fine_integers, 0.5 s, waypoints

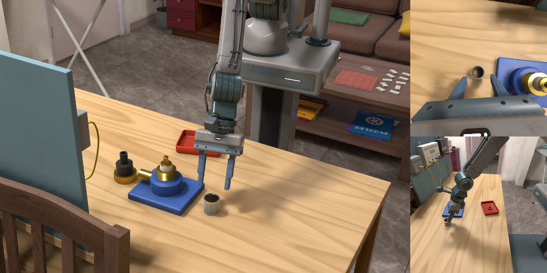R 722 100 70, 42 6 -91, 15 -99 0, 54. Base. Camera 1674 485 787, -80 -34 -50, -40 92 1
72160,10000,7008,-30313,-2349,-6696,5415,0,0,0

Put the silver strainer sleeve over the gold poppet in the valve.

74378,10547,2341,-30314,-2349,-6697,5415,7,0,-3
